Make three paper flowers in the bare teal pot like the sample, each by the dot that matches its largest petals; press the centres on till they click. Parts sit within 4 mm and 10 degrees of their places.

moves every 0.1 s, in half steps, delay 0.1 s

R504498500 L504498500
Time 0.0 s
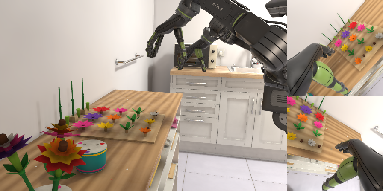C514 R559539557499600500415500553096t515488623i521606624m504606625r487607622l472604602e618501611 L524517481499600500585500448096t515512623i521394624m504394625r487393622l472396602e582507415

R504492500 L504492500
R502478500e498482498 L504478500e500482500
R502462500e498464498 L504460500e500464500
R504448502e500452498 L502448502e500454500
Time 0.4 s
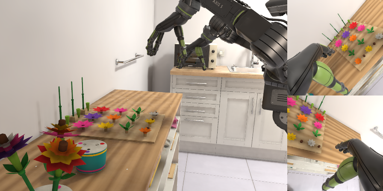C514 R559536557500600500415500552096t515488623i521606624m504606625r487607622l472604602e618500611 L524514481500600500585500448096t515512623i521394624m504394625r487393622l472396602e582505415

R504448502e500454496 L502448502e500454502
R504452500e498458496 L504452500e500458500
R504460500e498460498 L504458500e500464498
R504470500e496464500 L504468500e496472496
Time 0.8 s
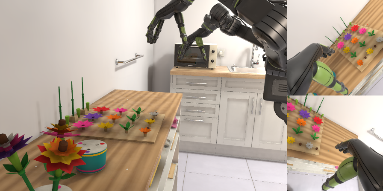C514 R559525557500600500415500553096t515488623i521606624m504606625r487607622l472604602e618490611 L524504481500600500585500448096t515512623i521394624m504394625r487393622l472396602e582495415

hold
R502496500
hold
hold
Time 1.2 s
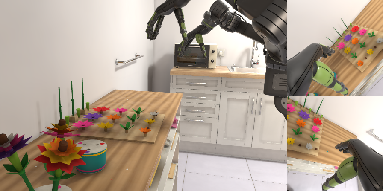C514 R559523557500600500415500553096t515488623i521606624m504606625r487607622l472604602e618486611 L524501482500600500585500448096t515512623i521394624m504394625r487393622l472396602e582491415

hold
hold
B502504504
B506511512
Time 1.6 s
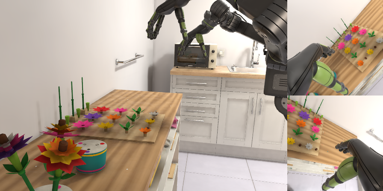C514 R559523557500600500415500552096t515488623i521606624m504606625r487607622l472604602e618485611 L524501481500600500585500448096t515512623i521394624m504394625r487393622l472396602e582491415

B510520520
B513528528
B517535535
B520541542
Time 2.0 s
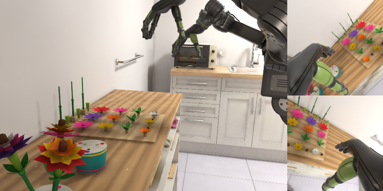C514 R548523545499600499412500547096t515488623i521606624m504606625r487607622l472604602e606485604 L519501467499600499589500454096t515512623i521394624m504394625r487393622l472396602e581491406

B522546547
B523551552
B525555556
B526557558
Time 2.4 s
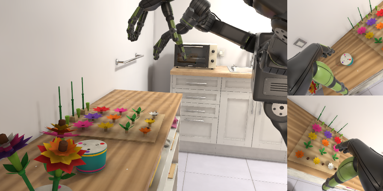C514 R527523515500600499406500533096t515488623i521606624m504606625r487607622l472604602e577485583 L509501434500600500594500467096t515512623i521394624m504394625r487393622l472396602e579491384

B526558559
B526558558
B525557557
B524553554
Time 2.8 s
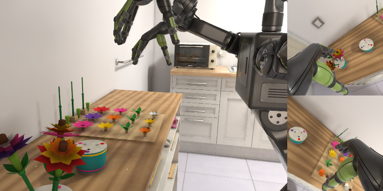C514 R507523475500600500401500516096t515488623i521606624m504606625r487607622l472604602e545485552 L504501392500600500599500484096t515512623i521394624m504394625r487393622l472396602e582491356

B523549550
B521545545
B518539540
B515532533
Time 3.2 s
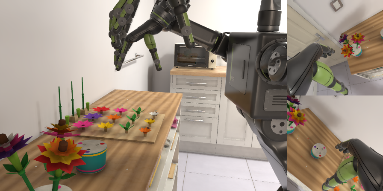C514 R497523440500600500400500502096t515488623i521606624m504606625r487607622l472604602e523485521 L506501358500600500600500499096t515512623i521394624m504394625r487393622l472396602e589491332

B512524525
B508516517
B504508509
hold
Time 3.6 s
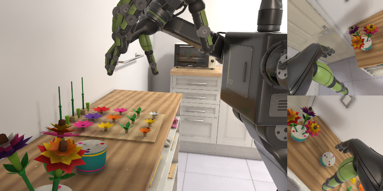C514 R494523423500600500400500495096t515488623i521606624m504606625r487607622l472604602e513485503 L508501342500600500600500505096t515512623i521394624m504394625r487393622l472396602e594491321

hold
hold
hold
hold
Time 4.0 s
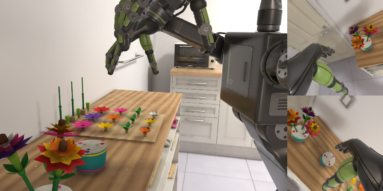C514 R494523425500600499400500495096t515488623i521606624m504606625r487607622l472604602e512485502 L509501343500600499600500505096t515512623i521394624m504394625r487393622l472396602e594491320

hold
hold
hold
hold
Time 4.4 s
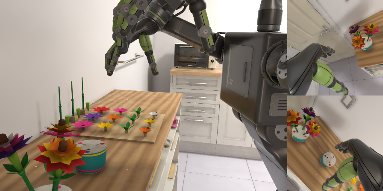C514 R494523423500600500400500495096t515488623i521606624m504606625r487607622l472604602e512485502 L508501342500600500600500506096t515512623i521394624m504394625r487393622l472396602e594491320

hold
hold
Ri501500500r500489501l500498501
Ri502500500m501500500r500458494l502476507
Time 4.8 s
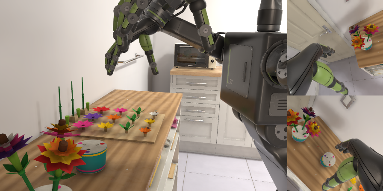C514 R494523424500600499400500495096t515488623i521606624m504606625r487606622l472604602e512485502 L508501342500600500600500505096t515512623i521394624m504394625r487393622l472396602e594491320

Ri502500500m502500500r502437467l506446496
Rm502500500r503450448l507440468
Rl505462455
Rl501489465
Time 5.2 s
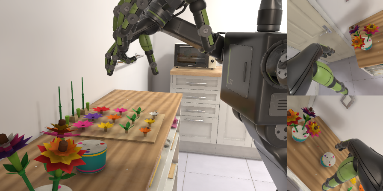C514 R494523424500600499400500495096t515488623i523606624m506606625r490540580l478541586e512485502 L508501342500600500600500506096t515512623i521394624m504394625r487393622l472396602e594491320

Rl500500486
Rr500501495l500501494
L502498502
Le508492503
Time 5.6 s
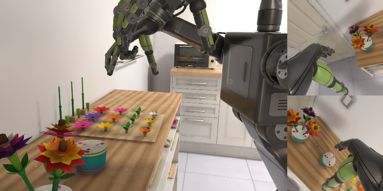C514 R494523424500600499400500495096t515488623i523606624m506606625r490540568l478538561e512485502 L508501342500600500600500506096t515512623i521394624m504394625r487393622l472396602e594491320

Le513482508
R503496506t500506501i500491501m500493500 L503492506t500494501i500506501m500507500r500507500l500505503
R504488517500502500500t500512501i500485501m500488500e509482513 L501482512506500503500t500489501i500512501m500512500r500512500l500509505e505482507
R504482535498504500500t500514501i501486500m500488500e515468530 L495476524514498504500t500487501i500514501m500512500r500512500l501509504
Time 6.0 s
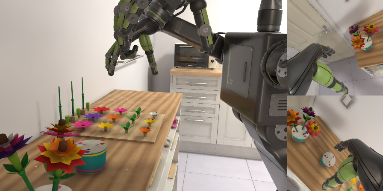C514 R494522424500600499400500495094t515491624i523599625m506602625r490540566l479539560e512485502 L508500342500600500600500506095t515508624i521399625m504398625r488398622l472398604e596488321

R507488561496506502500t500513500i501489500m500488500e514474558 L490492549519498506500t500488500i500511500m500512500r500512500l501510504
R506498587496508502500t500513500i500488500m500488500e519478585 L484518573525498509500t500488500i500511500m500512500r500512500l500508503
R500508603496508502500t500513500i500487500m500488500e519492595 L481546580529496509500t500488500i500511500m500512500r500512500l500516502
R498514608496510500500t500513500i500488500m500488500e517512599 L481564578533496510500t500488500i500511500m500512500r500512500l500514501
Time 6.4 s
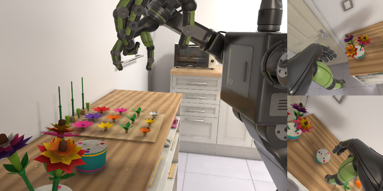C514 R495521438499600497400499500060t515509624i524582625m506586625r490540566l479539560e516480515 L505502354494599516600504507063t515492624i521415626m504414625r488414622l472411609e596487322

R496520606496510500500t500511500i500488500m500488500e519526599 L482574572533496512500t500489500i500512500m500512500r500512500l500510499
R492522604496510502500t500509500i500495500m500488500e525530597 L484578567533496512500t500490500i500512500m500512500r500512500l500509499
R490524604496510502500t500507500i500495500m500495500 L487582565535496512500t500491500i500513500m500512500r500512500l500511500
R488524605496510500500t500503500m500495500 L487582565535496512500t500490500i500512500m500512500r500512500l500512500
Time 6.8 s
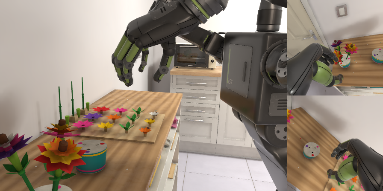C514 R493526461497600493400498507033t515522624i524570625m506571625r490540566l479539560e520484537 L500518370486591539599510512034t515479625i521430626m504429625r488429622l472428609e593501317

R484526605496510500500t500499500i500499500m500499500 L487586563533496510500t500490500i500507500m500505500r500505500l500505500
R482526605496510502500t501508498i499495499m500494498r500500498l500501499 L485586561531496510500t500494500i500504500m500505500r500505500l500504500
R478526602496510502500t500502500i500499500m500499500r500500499 L485588559531496512500t501490497i500508498m500504499
R476528602496510502500t500509498i499495499m500496499r500500499 L487590559533496512500t500497500i500501500m500503500
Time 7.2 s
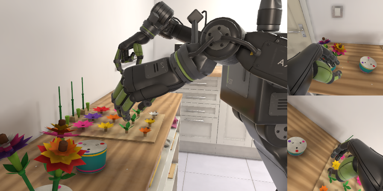C514 R489532483496599490401498515024t516527624i523566625m506567624r490540565l478539559e530494557 L496537384478578559597514518015t515469625i521440626m504439626r487438622l472437609e590524316

R475528600496510502500t499498501i500502501m500502501r500500501l501500501 L487590559533496510500t501488496i500506497m500503498
R475528600496510502500 L486588557533496510500t499503501i500498500m499500500
R471528599496510502500i501503500 L484588557531494512500t499503501i500497500m500499500
R469530597496510502500 L486584557529494509500i500496502
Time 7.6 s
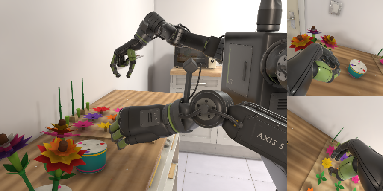C514 R483538505495599487402498522025t515527624i523567626m506568625r490540566l479539560e544504571 L492556397471558576596516524005t515463623i521444624m504441625r488440622l472438609e590550323

R467530597496510502500 L486566551525496509500i500498501
R465530597496510502500 L490548539517498506500
R463528594494512501500 L491530527512498503500
R461528592494512501500 L494518519510498503500
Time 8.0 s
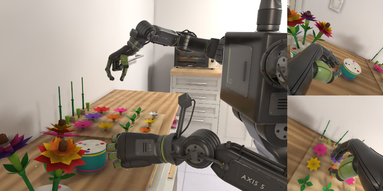C514 R475545526493598484404498529026t515526625i524568625m506568625r490540566l479539560e556511578 L489568407467544584594517529011t515466624i521441625m504440625r488440622l472438609e593571337

R460530590496510504500
R458532590496510504500
R456530590496510502500 L502498498
R452530587496510502500
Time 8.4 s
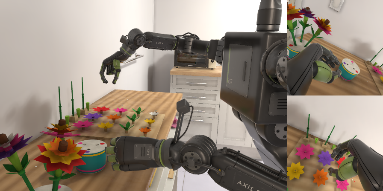C514 R465552546491598480407499537026t515526625i524568625m506568625r490540566l479539560e561514580 L488570409466540585594517530011t515466624i521440625m504440625r488440622l472438609e593574341

R450532585496510504500
R448532583496510504500
R447532581496510502500e465500488 Le500502500
R441534578498512502500
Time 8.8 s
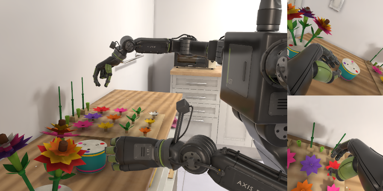C514 R454560565489597477410499543026t515526625i524568625m506568625r490540566l479539560e558516579 L488570410466541585594517530011t515466624i521440625m504440625r488440622l472438609e593575341

R437532573498512504500
R439534562496510504500
R447530544498508502500
R455524525498506502500
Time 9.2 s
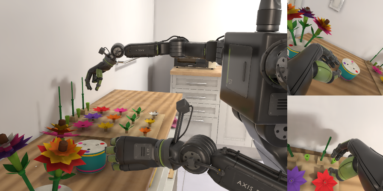C514 R441568580486596475413500550026t515526625i524568625m506568625r490540566l479539560e547517574 L488570410466541585594517530011t515466624i521440625m504440625r488440622l472438609e593575341

R467516504
R481510494500504502500
R491504493
hold
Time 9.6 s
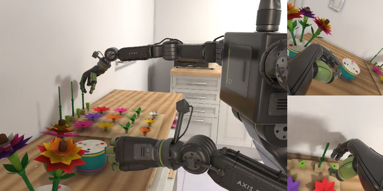C514 R434572582485596475415500552026t515526625i524568625m506568625r490540566l479539560e538520569 L488570409466541585594517530011t515466624i521440625m504440625r488440622l472438609e593575341

hold
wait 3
R504492496 L502496496
hold
R504494496
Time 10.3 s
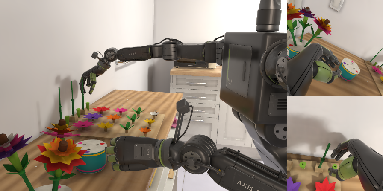C514 R434572582485596475415500552026t515526625i524568625m506568625r490540566l479539560e538520568 L488570409466541585594517530011t515466624i521440625m504440625r488440622l472438609e593575341

hold
hold
R493506491
R486514484500500502500
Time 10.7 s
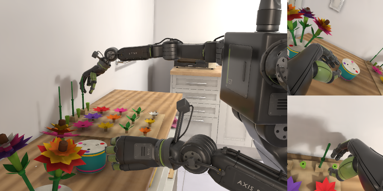C514 R434571581485596475415500552026t515526625i524568625m506568625r490540566l479539560e538519569 L488570409466541585594517530011t515466624i521440625m504440625r488440622l472438609e593575341

R485516476
R487512474
R491508477
R494504483 L504498498
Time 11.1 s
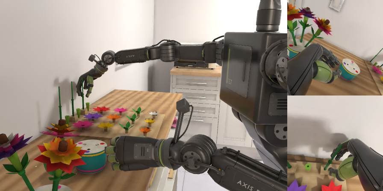C514 R431575577484595475415499552026t515526625i524568625m506568625r490540566l479539560e535521566 L488570409466541585594517530011t515466624i521440625m504440625r488440622l472438609e593575341

R497500490
hold
hold
Rt500506500i500496500m500495500
hold
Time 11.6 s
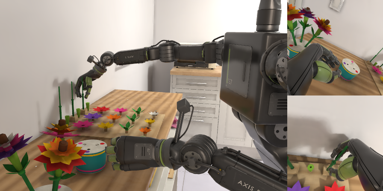C514 R430576575484595475415499552026t515526625i524568625m506568625r490540566l479539560e534521565 L488570409466541585594517530011t515466624i521440625m504440625r488440622l472438609e593575341

Rt500506500m500495500
Rt500505500i500496500m500495500
Rt500505500i500496500m500495500
Rt500505500i500496501m500495500
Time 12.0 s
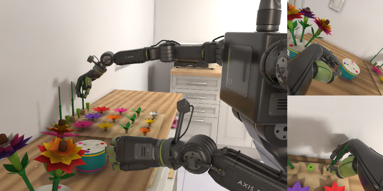C514 R430576575484595475415499552013t515534625i524562625m506561626r490540566l479539560e534521565 L488570409466541585594517530011t515466624i521440625m504440625r488440622l472438609e593575341

Rt500505500i500496500m500495500
Rt500505500i500495500m500495500
Rt500500499i500494500m500494500
Rt500499499i500495500m500495500
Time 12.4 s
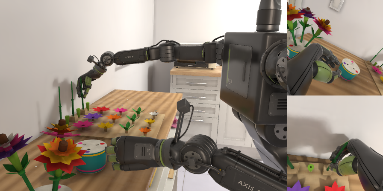C514 R430576575484595475415499552003t515538625i524557626m506555626r490540566l479539560e534521565 L488570409466540585594517530011t515466624i521440625m504440625r488440622l472438609e593575341

R502496498i499494500
R502482498t501508499i499498499m500499499r500500499l500500499
R502466498t501511498i499499498m500499498r500500497l500500497
R502454498i499498498
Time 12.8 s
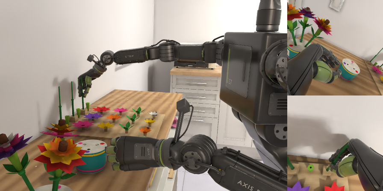C514 R430574575484595475415499552001t514536625i524554627m506551625r490540566l479539559e534521565 L488570409466541585594517530011t515466624i521440625m504440625r488440622l472438609e593575341

R505448493i499497498m500498499r500500497l500500497
R520446466498500496500i499496498r500500497l500500498
R537446436497498492500r500500497l500500498
R546452417499498492500
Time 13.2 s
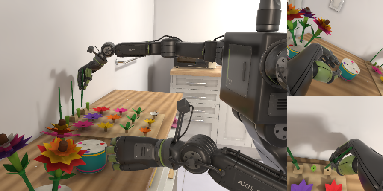C514 R432564571486595474415501552000t515541624i524555626m506551625r490540561l479539556e536517567 L488570409466541585594517530011t515466624i521440625m504440625r488440622l472438609e593575341

R547462407499500492500i499496499r500501498l500501498e524476515
R543472402497500492500e515480508
R539476402497500492500e502484500
R538478400497500490500e491486493
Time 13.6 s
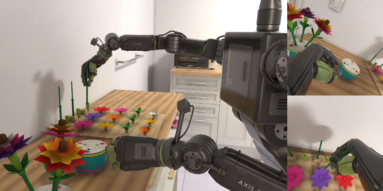C514 R441556551491596473415507552000t515541624i524555626m506550624r490541559l478540554e542512571 L488570409466540585594517530011t515466624i521440625m504440625r488440622l472438609e593574341

R534478397497498492500e485482488
R532482397497498492500
R530484397497498492500
R524484396497500492500
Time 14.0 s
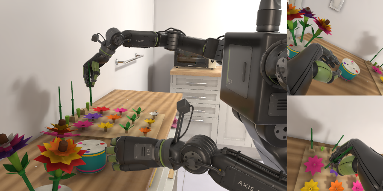C514 R448553530496596471415513552000t515541624i524555626m506550624r490541559l478540554e539508569 L488570409466540585594517530011t515466624i521440625m504440625r488440622l472438609e593575341

R520486396497500490500
R516488395497498490500
R514490393497498492500
R510492394497500494500
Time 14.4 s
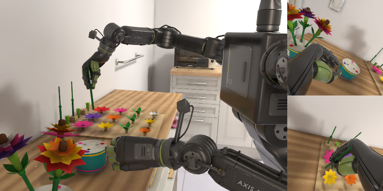C514 R452550507503595469416519551000t515541624i524555626m506550624r490541559l478540554e531506562 L488570409466540585594517530011t515466624i521440625m504440625r488440622l472438609e593575341

R506494394497500492500e451484438
R502496396497500492500e450484430
R498498395499500492500e452488424
R494502395497500494500e453492416
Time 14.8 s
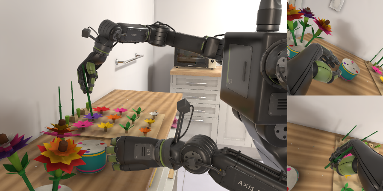C514 R453549484509594467417525550000t515541624i524555626m506550624r490541559l478540554e520502548 L488570409466540585594517530011t515466624i521440625m504440625r488440622l472438609e593574341

R490506396497498494500e457502415
R485512402497498494500e462506411
R484520408497500494500
R488524426499500494500
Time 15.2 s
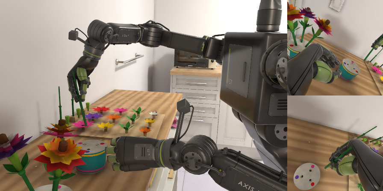C514 R450552461514593465419531549000t515541624i524555626m506550624r490541559l478540554e511502530 L488570409466540585594517530011t515466624i521440625m504440625r488440622l472438609e593575341

R494526449498500496500
R499526472
R503520488498500500500
R504512498
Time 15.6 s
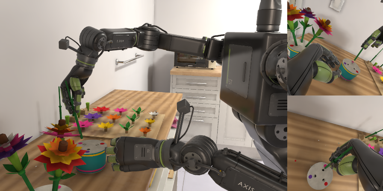C514 R449558451517592465420534549000t515541624i524555626m506550624r490541559l478540554e508505518 L488570409466540585594517530011t515466624i521440625m504440625r488440622l472438609e593575341

hold
hold
hold
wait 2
R501498506
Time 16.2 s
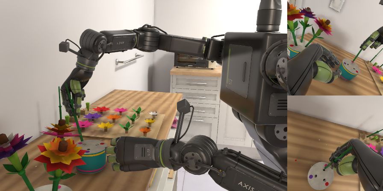C514 R449559450517592464420534549000t515541624i524555626m506550624r490541559l478540554e507506518 L488570409466540585594517530011t515466624i521440625m504440625r488440622l472438609e593575341

hold
R504498504
hold
hold
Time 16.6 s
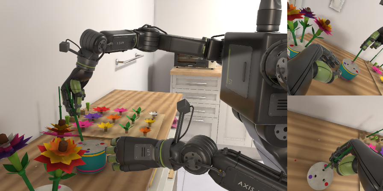C514 R449559451517592464420534549000t515541624i524555626m506550624r490541559l478540554e508506518 L488570409466540585594517530011t515466624i521440625m504440625r488440622l472438609e593575341

R502500498498500496500
R505502494499500494500
R504504496499500494500
R504502500
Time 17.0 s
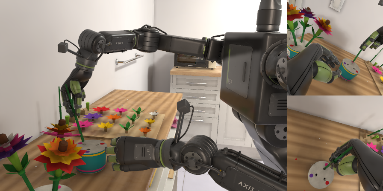C514 R449559450520591464421537549000t515541624i524555626m506550624r490541559l478540554e507506517 L488570409466540585594517530011t515466624i521440625m504440625r488440622l472438609e593575341

R504502502
R504502502
R504502502
R504504500
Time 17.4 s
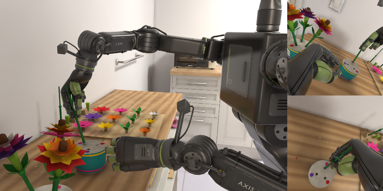C514 R450560450521591463421538548000t515541624i524555626m506550624r490541559l478540554e507507517 L488570409466540585594517530011t515466624i521440625m504440625r488440622l472438609e593575341

R504506500
R506508501
R506506501
R504506500
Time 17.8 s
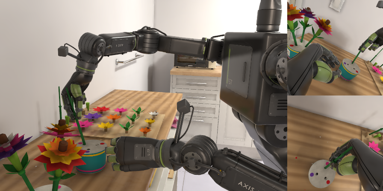C514 R450562450521591463421538548000t515541624i524555626m506550624r490541559l478540554e507508517 L488570409466540585594517530011t515466624i521440625m504440625r488440622l472438609e593575341

hold
R504500502
hold
hold
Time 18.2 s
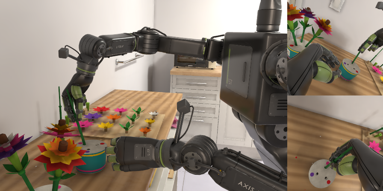C514 R451563449521591463421538548000t515541624i524555626m506550624r490541559l478540554e507508517 L488570409466540585594517530011t515466624i521440625m504440625r488440622l472438609e593575341

R504506500
R508516499
R510522497
R510522497
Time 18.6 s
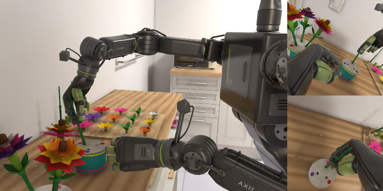C514 R451566449521591463421538548000t515541624i524555626m506550624r490541559l478540554e507509517 L488570409466540585594517530011t515466624i521440625m504440625r488440622l472438609e593575341

R510520497
R508514499
hold
R502500502
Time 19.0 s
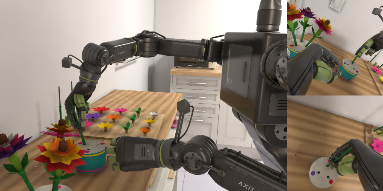C514 R453570448521591463421538548000t515541624i524555626m506550624r490541559l478540554e507511517 L488570409466540585594517530011t515466624i521440625m504440625r488440622l472438609e593575341

hold
hold
Rt501504499i499497499
Rt500501500i500499500
Rt500499500i500501500m500501500
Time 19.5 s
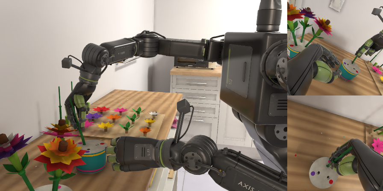C514 R453570448521591463421538548000t515541624i524555626m506550624r490541559l478540554e507511517 L488570409466540585594517530011t515466624i521440625m504440625r488440622l472438609e593575341

Rt500497500i500503500m500504500
Rt500495500i500505500m500506500
Rt500488500i500512499m500516501r500500502l500499502
Ri499511499m500517501l501498503
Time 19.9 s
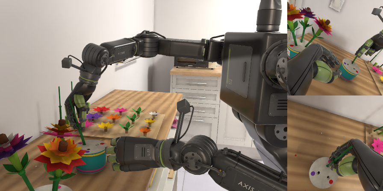C514 R453570448521591463421538548003t515538624i524559626m506553624r490541559l478540554e507511517 L488570409466540585594517530011t515466624i521440625m504440625r488440622l472438609e593575341

Ri499505500m500510501l501498503
Ri500499500m500501500r500500502l501499502
Rl500500502
R504496504r500500502
